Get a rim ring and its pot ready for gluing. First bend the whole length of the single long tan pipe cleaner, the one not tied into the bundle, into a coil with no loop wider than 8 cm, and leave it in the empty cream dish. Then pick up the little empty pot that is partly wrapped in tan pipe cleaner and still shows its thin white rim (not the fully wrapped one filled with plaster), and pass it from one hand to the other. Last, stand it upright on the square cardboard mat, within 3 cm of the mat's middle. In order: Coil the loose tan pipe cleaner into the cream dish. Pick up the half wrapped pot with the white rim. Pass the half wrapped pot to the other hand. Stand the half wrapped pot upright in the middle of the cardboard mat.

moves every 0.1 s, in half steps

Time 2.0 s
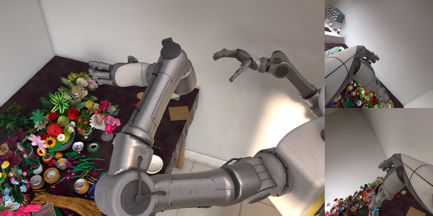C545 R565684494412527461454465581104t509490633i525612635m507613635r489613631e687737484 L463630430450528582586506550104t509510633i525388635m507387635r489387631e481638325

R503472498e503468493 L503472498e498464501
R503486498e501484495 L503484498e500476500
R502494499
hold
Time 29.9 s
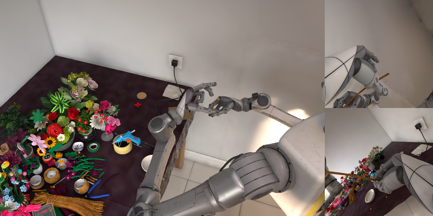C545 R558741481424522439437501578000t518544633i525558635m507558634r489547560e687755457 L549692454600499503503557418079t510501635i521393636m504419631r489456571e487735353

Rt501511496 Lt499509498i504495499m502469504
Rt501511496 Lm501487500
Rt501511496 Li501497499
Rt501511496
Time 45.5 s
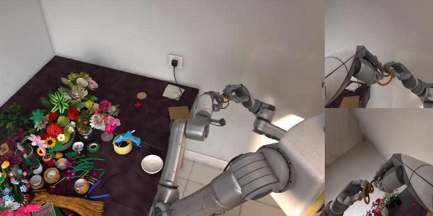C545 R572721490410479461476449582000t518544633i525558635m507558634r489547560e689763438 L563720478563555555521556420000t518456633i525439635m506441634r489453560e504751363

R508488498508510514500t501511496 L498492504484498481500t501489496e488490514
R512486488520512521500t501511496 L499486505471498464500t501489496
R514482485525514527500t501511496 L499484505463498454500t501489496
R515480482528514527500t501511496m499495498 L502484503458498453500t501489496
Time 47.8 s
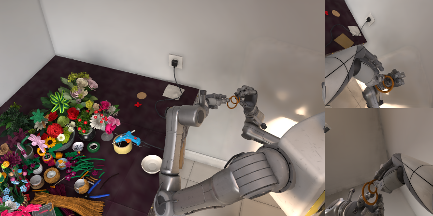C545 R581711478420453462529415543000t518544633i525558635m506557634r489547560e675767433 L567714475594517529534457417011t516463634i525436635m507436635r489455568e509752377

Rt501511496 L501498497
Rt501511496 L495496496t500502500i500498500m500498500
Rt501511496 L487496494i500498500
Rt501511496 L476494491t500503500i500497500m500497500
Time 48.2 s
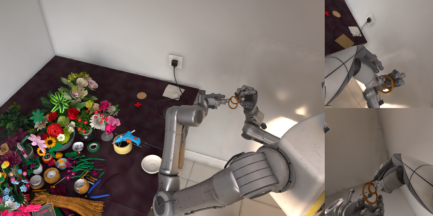C545 R581711478420453462529415543000t518544633i525558635m506557634r489547560e675767433 L565713475594517529534457417017t516466634i525433635m507433635r489457571e508752376

Rt501511496 L464492487
Rt501511496 L444488480t499505500i500495500m500495500e477490474
Rt501511496 L429486475t500502500i500498500m500498500e474486469
Rt501511496 L435486476t499504500i500496500m500496500e476486472
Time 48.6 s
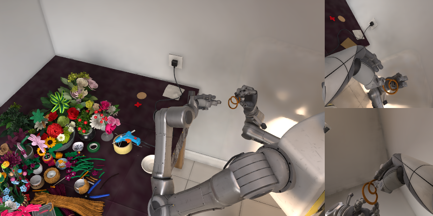C545 R581711478420453462529415543000t518544633i525558635m506557634r489547560e675767433 L553711471594518529534457417026t515470634i525429635m507428635r489457572e503749370

Rt501511496 L452488482t499506500i500494500m500494500
Rt501511496 L476492491
Rt501511496
Rt501511496
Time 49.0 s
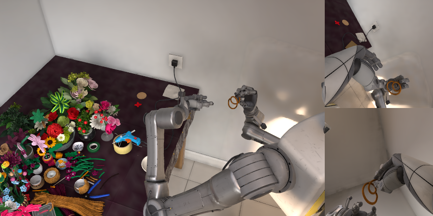C545 R581711477420453462529415543000t518544633i525558635m506557634r489547560e675767433 L547710469594517529534457417037t514476634i525423635m507422635r489457572e501748367

Rt501511496
Rt501511496 L501500497t500501500i500499500m500499500
Rt501511496 L491502493499498494500
Rt501511496 L477504486498496485500t500502500i500498500m500498500
Rt501511496 L457508475497494472500t500503500i500497500m500497500
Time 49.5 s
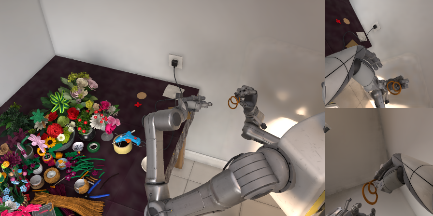C545 R581711478420453462529415543000t518544633i525558635m506557634r489547560e675767433 L544710468594513530533454417039t514477634i525421635m507421635r489457572e502749364

Rt501511496 L436512464497490460500t500502500i500498500m500498500
Rt501511496 L421516454495488449500t499504500i500496500m500496500e553536436
Rt501511496 L414518449494488443500t500502500i500498500m500499500e560536441
Rt501511496 L411520448495486440500t499504500i500496500m500496500
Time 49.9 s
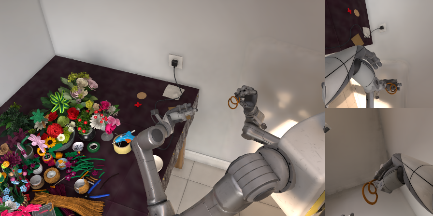C545 R581711477420454462529415543000t518544633i525558635m506557634r489547560e675767433 L527712459591481538521442422047t513481634i525417635m507417635r489457572e511756351

Rt501511496 L411520448495486440500t500501500i500499500m500499500
R499500498t501511496 L413518447495486440500t499504500i500496500m499496500
R495502496501502497500t501511496 L414518446494486439500t500501500i500499500m499499500
R482508490504504488500t501511496 L415516448494486439500t499504500i500496500m500496500
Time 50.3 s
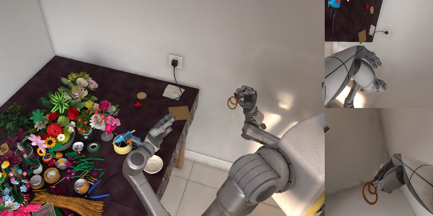C545 R580711477419454462529414543000t518544633i525558635m506557634r489547560e675767432 L507715448570448549501433426053t513484634i525414635m507414635r489457572e521760341

R465518481507506480500t501511496 L416516450495486440500t500501500i500499500m500499500
R444528473509510472500t501511496 L416516450495486440500t499504500i500496500m500496500
R428536466511514463500t501511496i499494498 L420516452495486440500t500501500i500499500m500499500e531510486
R418542460514516457500t501511496 L429518459499486440500t499504500i500496500m500496500
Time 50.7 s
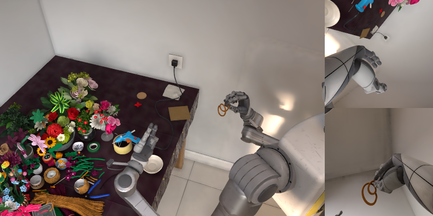C545 R568718472410474466513408536000t518544633i525558635m506557634r489547560e676767432 L487718438536427557479434428059t512487634i526411635m507411635r489457572e528761335

R415544460515516456500t501511496 L439522469502484441500t499507500i500494500m500494500
R415542460515516456500t501511496 L452528478506484440500t499509500i500491500m500491500
R414542458514516454500t501511496 L460530484509482441500i500494500m500494500
R413544459514516454500t501511496 L465532488509480441500
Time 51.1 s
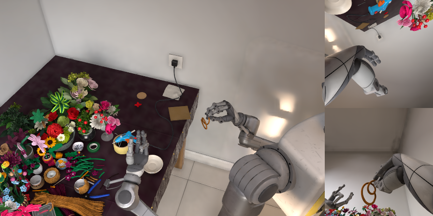C545 R548729464403508476486404526000t518544633i525558635m506557634r489547560e674766434 L474724432495418557462449423076t511495634i526403635m507403635r489457572e539765336

R413542459514516454500t501511496 L466530490509480441500e556514508
R412542457514516454500t501511496 L466530490511482440500e540506490
R409542457514516454500t501511496 L466530490512482442500e536504486
R407542458515516456500t501511496 L466530490509480441500
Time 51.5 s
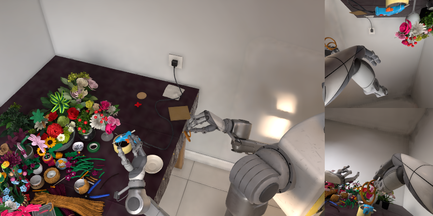C545 R528740456409541489458411519000t518544633i525558635m506557634r489547560e666764442 L464731430453425547456473414077t511496634i526402635m507402635r489457572e548767335

R407542458515516456500t501511496 L465526493509480441500
R409544457515514456500t501511496 L465526493509482441500
R408544459514512457500t501511496e393438571 L464524491509482441500
R408548467516502460500t501511496 L463524489509482441500
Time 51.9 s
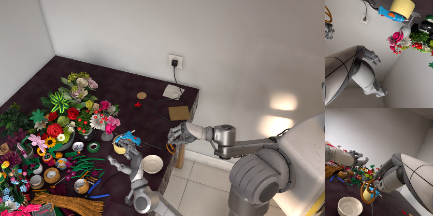C545 R509751448426567503434426516000t518544633i525558635m506557634r489547560e646755455 L454739427420450535462496408077t511496634i526402635m507402635r489457572e556768338

R409550473519490465500t501511496 L462522490510480443500
R414550481519480473500t501511496 L461522493510480443500
R424546490516472481500t501511496 L461522493509482441500
R444534496512474488500t501511496 L460520491509482441500
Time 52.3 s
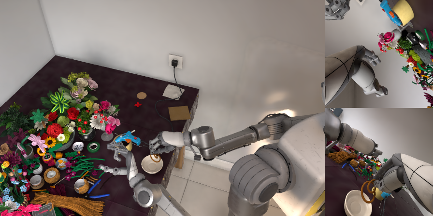C545 R490763444440580504420440498000t518544633i525558635m506557634r489547560e626740463 L443746425403487520478516404077t511496634i526402635m507402635r489457572e554768338

R462522499508482493500t501511496e450448521 L459518490510480443500
R482510501504490495500t501511496 L457518491510480443500
R496500500t501511496 L456518493511482440500
Rt501511496 L455518492511482440500
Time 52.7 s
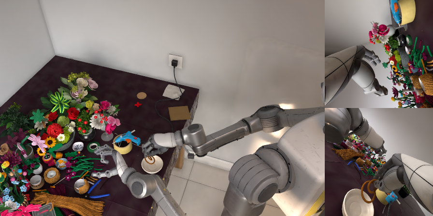C545 R485767444443582503418444489000t518544633i525558635m506557634r489547560e619733466 L433753422404528507502528404077t511496634i526402635m507402635r489457572e541766336

Rt501511496 L454520490510482443500
Rt501511496 L452520489508482444500
Rt501511496 L450520490507482442500
Rt501511496 L449522489509482441500
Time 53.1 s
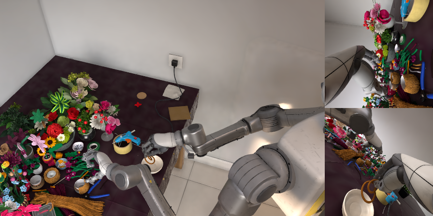C545 R485767444443582502418444489000t518544633i525558635m506557634r489547560e619733466 L423760419424565498527528408077t511496634i526402635m507402635r489457572e524761339

Rt501511496 L451522488510482443500
Rt501511496 L453520488509484448500
Rt501511496 L459516490507486454500
Rt501511496 L472510491506488466500
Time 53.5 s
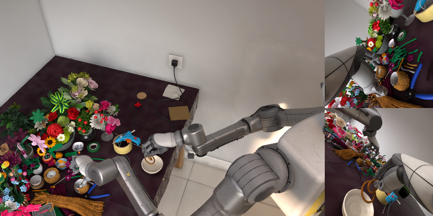C545 R485767444443582502418444489000t518544633i525558635m506557634r489547560e619733466 L414767417455589496547519414077t511496634i526402635m507402635r489457572e509754344

Rt501511496 L485504495502492480500
Rt501511496 L495500496502496492500
Rt501511496
Rt501511496
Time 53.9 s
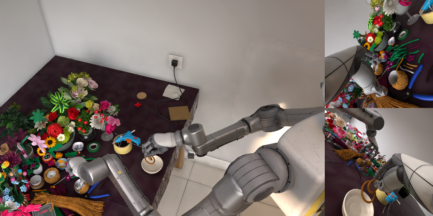C545 R485766444443582502418444489000t518544633i525558635m506557634r489547560e619733466 L412768416464593496552516416077t511496634i526402635m507402635r489457572e506752346

Rt501511496
R502500499t501511496
R502512499t501511496e497500495
R504526500t501511496e497506490
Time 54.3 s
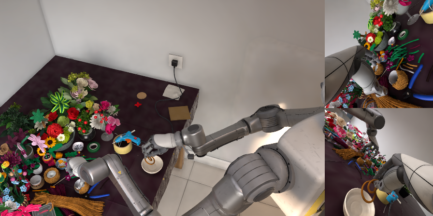C545 R485769444443582503418444489000t518544633i525558635m506557634r489547560e619733466 L412768416464593496552516416077t511496634i526402635m507402635r489457572e506752346

R505538501t501511496e499518479
R505546501t501511496e500526469
R504540500t501511496e499524468 L502496499
R504530500t501511496e498518473
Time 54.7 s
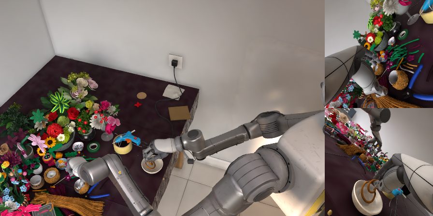C545 R486777444443582502418444489000t518544633i525558635m506557634r489547560e619737461 L412768416464593496552516416077t511496634i526402635m507402635r489457572e506752346

R503518498t501511496e496512481
R503512498t501511496e496506489
Rt501511496e496502493
Rt501511496
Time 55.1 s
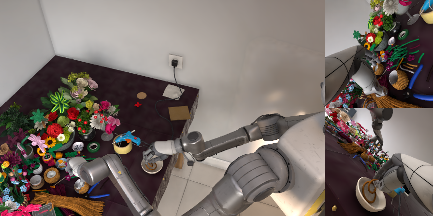C545 R486780444443582502418444489000t518544633i525558635m506557634r489547560e619739459 L412768416464593496552516416077t511496634i526402635m507402635r489457572e506752346

Rt501511496
Rt501511496
R503498501t501511496
Rt501511496
Rt500509497m500496499
Rt500508497i499495498m500497499
Rt500507498i499496498m500498499r500499501
Rt500502499i499499499m500501500r500498504
